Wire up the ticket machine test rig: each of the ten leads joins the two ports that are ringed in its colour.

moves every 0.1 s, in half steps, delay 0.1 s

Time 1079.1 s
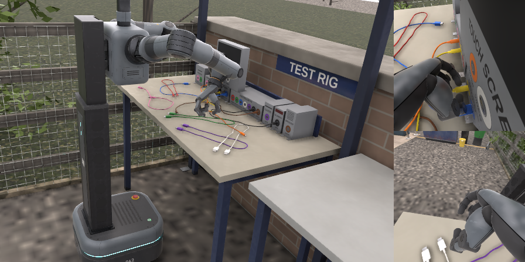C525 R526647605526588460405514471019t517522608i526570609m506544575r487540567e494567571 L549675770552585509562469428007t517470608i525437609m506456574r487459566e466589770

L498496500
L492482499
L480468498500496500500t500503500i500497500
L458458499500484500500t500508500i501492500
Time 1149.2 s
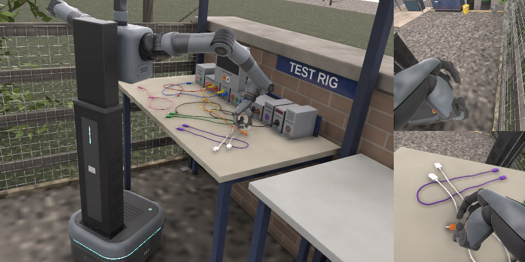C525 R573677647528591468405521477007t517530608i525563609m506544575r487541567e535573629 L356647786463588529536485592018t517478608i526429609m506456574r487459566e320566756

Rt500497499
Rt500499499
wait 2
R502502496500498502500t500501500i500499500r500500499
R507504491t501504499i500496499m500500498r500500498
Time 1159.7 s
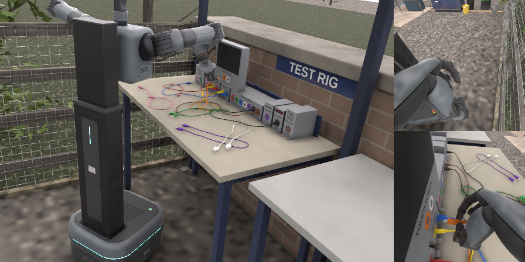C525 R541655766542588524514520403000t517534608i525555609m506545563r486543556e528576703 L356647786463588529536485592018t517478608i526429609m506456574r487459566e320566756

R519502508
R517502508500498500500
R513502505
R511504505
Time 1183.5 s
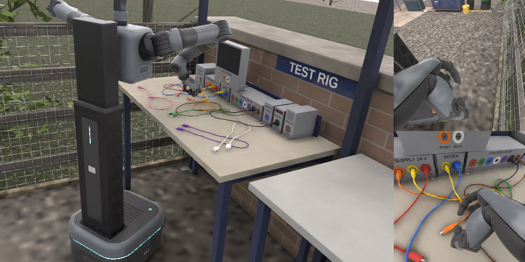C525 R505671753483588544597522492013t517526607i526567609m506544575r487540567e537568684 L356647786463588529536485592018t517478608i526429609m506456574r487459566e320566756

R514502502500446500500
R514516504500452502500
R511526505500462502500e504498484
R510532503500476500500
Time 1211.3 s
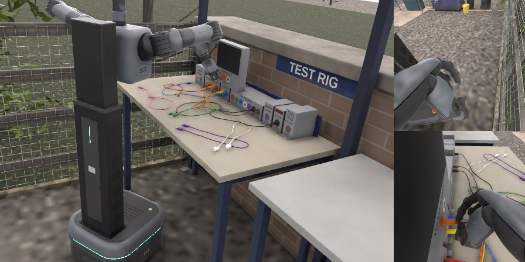C525 R546653769547584529519522404000t515538607i524553609m506545564r487542557e527575704 L355646785463588529536485592018t517478608i526429609m506456574r487459566e320566756

hold
R517504514
R509504509
R502504504
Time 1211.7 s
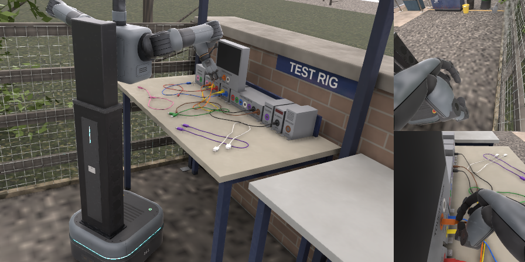C525 R546653769547583529519522405000t515538607i524553609m506545564r487542557e527575704 L355646785463588529536485592018t517478608i526429609m506456574r487459566e320566756

R498504502t505514492r500501500
R496504502t504509494i499490493m500500502r500500502
Rt503500498i500501497m500499507r500499505
R498502504t502493501i501509500m500499508r500498509
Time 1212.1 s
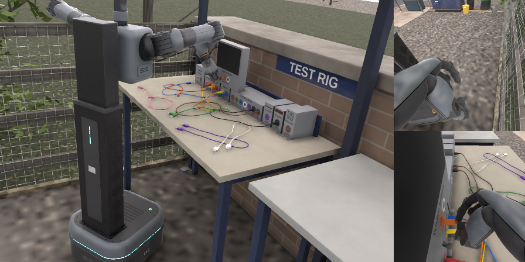C525 R546653769547583529520523405000t516538607i524553609m506544566r487542559e528574703 L356647786463588529536485592018t517478608i526429609m506456574r487459566e320566756

Rt502492501i501510500m500500506r500498507
Rt500492501i501510501m500500505r500499505
Rt500497500i500503500
Rm500500502
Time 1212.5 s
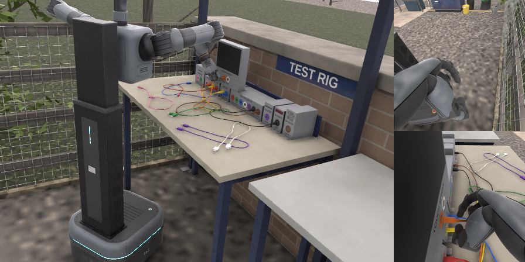C525 R545653770547583530520523405007t517530608i525564609m506543574r487540567e527574703 L356647786463588529536485592018t517478608i526429609m506456574r487459566e320566756

hold
hold
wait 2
R498498498
R491492493500504500500
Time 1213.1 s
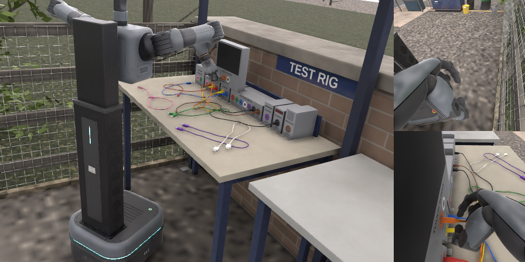C525 R545653770547583529520523405007t517530608i525563609m506544575r487540567e528574703 L356647786463588529536485592018t517478608i526429609m506456574r487459566e320566756

R479484486500512500500t500497500i500503500
R468484476500528502500t500496500i501504500
R462490466500542502500t500496500
R454498457500548502500e500504502
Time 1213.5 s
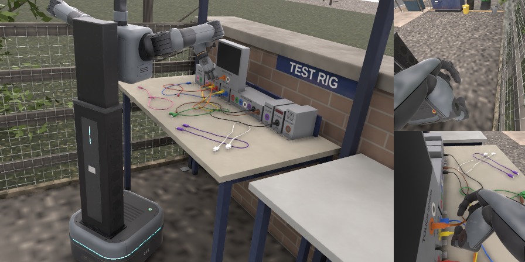C525 R540650765550584522505523403011t517527608i526566609m506544575r487540567e528573703 L356647786463588529536485592018t517478608i526429609m506456574r487459566e320566756

R447502450500552504500
R444504446500554504500
R444508444500554502500
R444510444502554502500
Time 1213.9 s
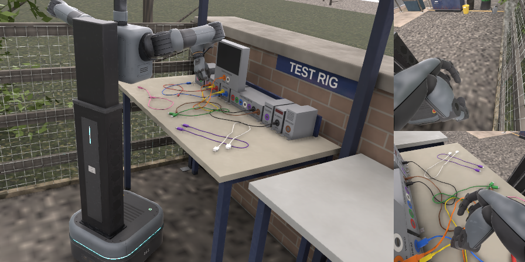C525 R527651752553585499462523410013t517526608i526567609m506544575r487540567e530576701 L356647786463588529536485592018t517478608i526429609m506456574r487459566e320566756

R444514444502554504500
R444516444502554504500
R444516442502554502500
R444518442502552502500
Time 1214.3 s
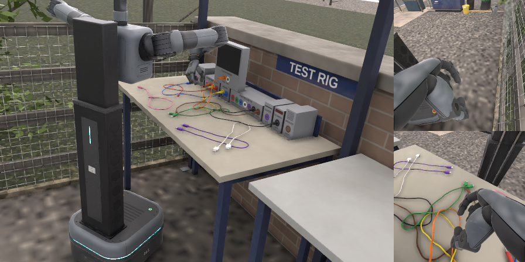C525 R514654739548585480430524433013t517526608i526567609m506544575r487540567e534579693 L356647786463588529536485592018t517478608i526429609m506456574r487459566e320566756

R446520442502552504500
R448524442502554504500
R450526444502556502500e520504446
R452528444502554502500
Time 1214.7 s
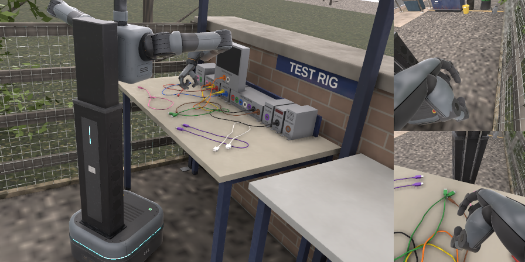C525 R503659727537586466411523462013t517526608i526567609m506544575r487540567e538581685 L356647786463588529536485592018t517478608i526429609m506456574r487459566e320566756

R454532447504554502500
R455538451504554500500
R461544455502552500500
R470550464502546500500
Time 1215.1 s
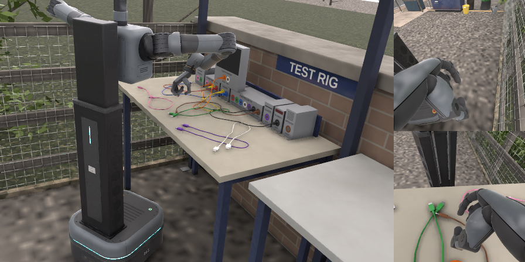C525 R492667714519587455403524506013t517526608i526567609m506544575r487540567e542583670 L356647786463588529536485592018t517478608i526429609m506456574r487459566e320566756

R481552476502536500500
R489546487502520502500
R497536494
R500520498
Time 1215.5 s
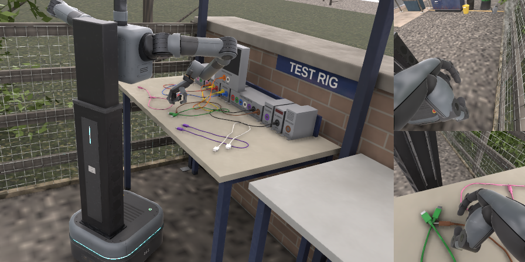C525 R489677711510588453405523523013t517526608i526567609m506544575r487540567e543587665 L356647786463588529536485592018t517478608i526429609m506456574r487459566e320566756

R500508500
hold
hold
hold
R500500496
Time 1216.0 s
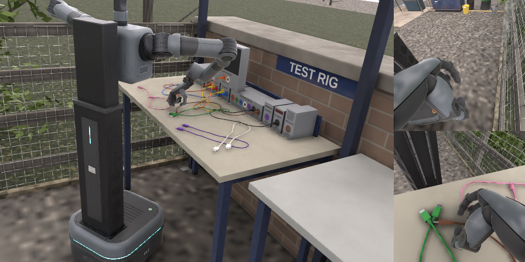C525 R489678711510588453405523522013t517526608i526567609m506544575r487540567e543588666 L356647786463588529536485592018t517478608i526429609m506456574r487459566e320566756

R499500492500502500500
R499502488
R499504488
R497504490502502500500
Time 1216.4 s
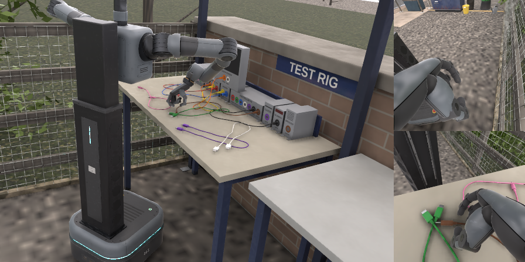C525 R489679708510588453405523523013t517526608i526567609m506544575r487540567e543587664 L356647786463588529536485592018t517478608i526429609m506456574r487459566e320566756

R497504492
R497506492500502500500
R497506490500502500500
R499506490500502500500
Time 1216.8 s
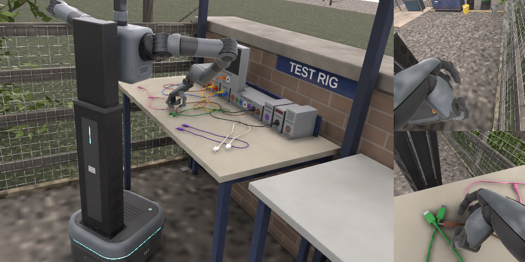C525 R488680707509588454406523525013t517526608i526567609m506544575r487540567e543587663 L356647786463588529536485592018t517478608i526429609m506456574r487459566e320566756

R501506492500502500500
R501508492
R501508494
R500508496
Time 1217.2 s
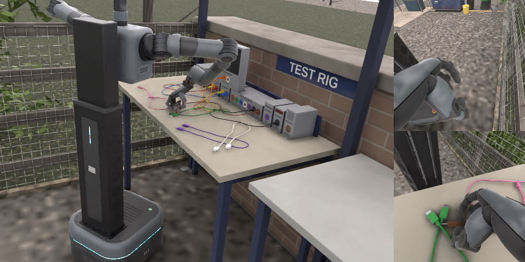C525 R488682705509588454406523526013t517526608i526567609m506544575r487540567e543588661 L356647786463588529536485592018t517478608i526429609m506456574r487459566e320566756

R500510496
R500510496
R500508498
R500508500
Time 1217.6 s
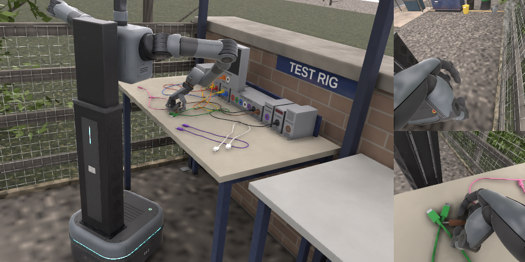C525 R488684704508588454406523526013t517526608i526567609m506544575r487540567e543589661 L356647786463588529536485592018t517478608i526429609m506456574r487459566e320566756

R500508500
R500508500
R500508500
R500500500
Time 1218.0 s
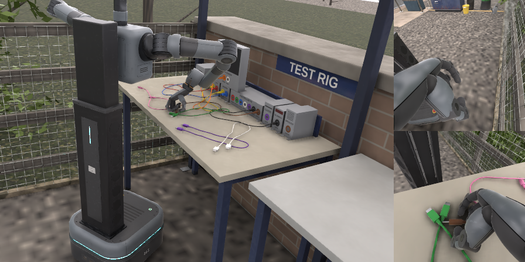C525 R488685704508588454406522526013t517526608i526565607m506544575r487540567e543590662 L356647786463588529536485592018t517478608i526429609m506456574r487459566e320566756

R502498500i500501502
Ri500501502
hold
Ri500501501
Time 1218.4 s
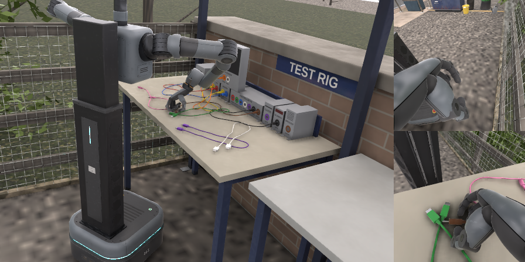C525 R488685704508588454406522526013t517526608i526566609m506544575r487540567e543589661 L356647786463588529536485592018t517478608i526429609m506456574r487459566e320566756

hold
Rt500504500i500496500
R502502500t500505500i500495500
R502504500i500495500
R500504500t500503500i500495500
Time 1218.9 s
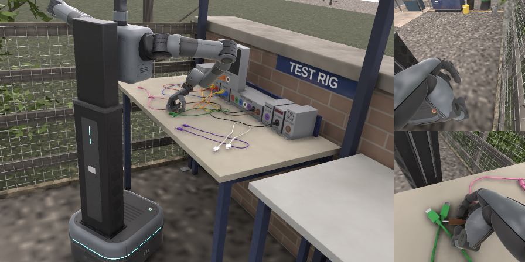C525 R488685704508588454406523526007t517529608i525562609m506544575r487540567e543589662 L356647786463588529536485592018t517478608i526429609m506456574r487459566e320566756

R500506500i500495500
Rt500502500i500495500
R502506498t500502500i500496501
Rt500504500
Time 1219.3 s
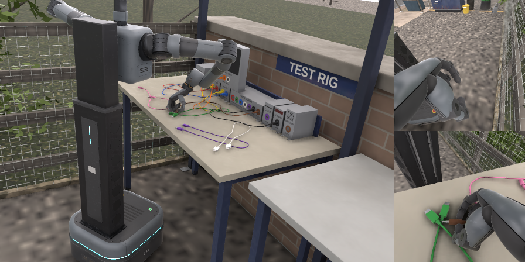C525 R488685705508588454406522526002t517532608i525556609m506544575r487540567e543590662 L356647786463588529536485592018t517478608i526429609m506456574r487459566e320566756

Rt500502499i500498499
Rt501506497i500495497m500500498r500501498
R502502498t501509496i499492496m500500497r500500497
R502494498t501509496m500500497
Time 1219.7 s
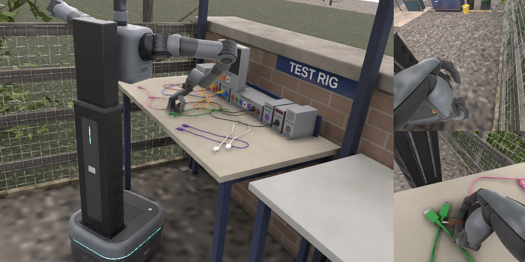C525 R488685704508589454406522526000t517533608i525555608m506544574r487540566e543590661 L356647786463588529536485592018t517478608i526429609m506456574r487459566e320566756

R502486498m500500497r500500497
R500478500t502508497m500500497r500500497
R498474500t502505498i500496498m500500497r500500497
R498474500m500500497r500500497
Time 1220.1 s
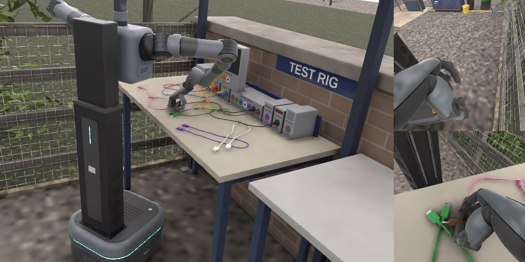C525 R488682704509588454406523526000t516533608i525554609m506544570r487540562e543587660 L356647786463588529536485592018t517478608i526429609m506456574r487459566e320566756

R500478500m500500497
R502484500m500500497r500501498
R500490500m500501498
hold
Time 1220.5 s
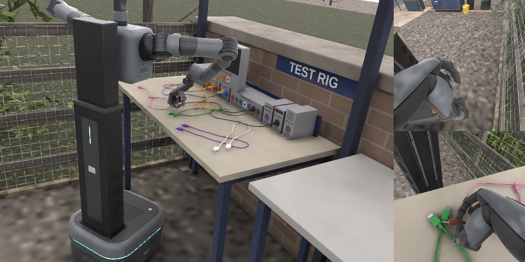C525 R488677704509588454406523526000t517533608i525554609m506544566r487541559e543585659 L356647786463588529536485592018t517478608i526429609m506456574r487459566e320566756

hold
R502484498
R507468495500496500500t501506497i500494497m500500499r500501499
R522460480500486500500
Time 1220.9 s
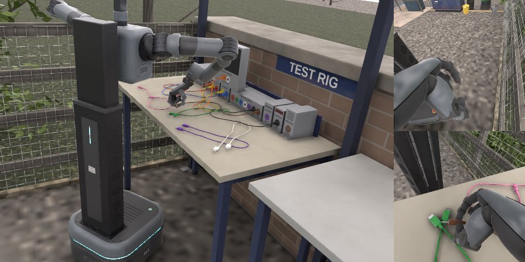C525 R488675704509588454406523526000t517533608i525554609m506545565r487541558e543584657 L356647786463588529536485592018t517478608i526429609m506456574r487459566e320566756

R538458466500476500500r500501499
R553464456500470500500t501507497m500500499r500501499
R562472446500466502500t502508497i500493496
R567480443500466502500t502510496i499491495
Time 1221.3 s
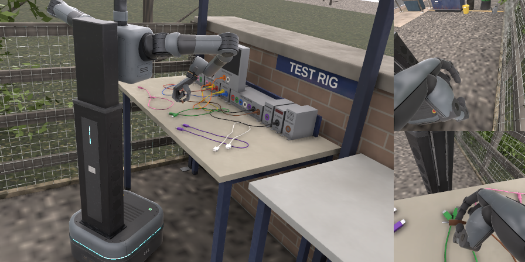C525 R496667698516589456403523511000t516533608i525554609m506545564r486542557e542579650 L356647786463588529536485592018t517478608i526429609m506456574r487459566e320566756

R569484441500468500500t502511495i499490494
R569486441500468500500t502512494i499489493
R569488441498468500500t503513494i499488493
R571492441498468500500
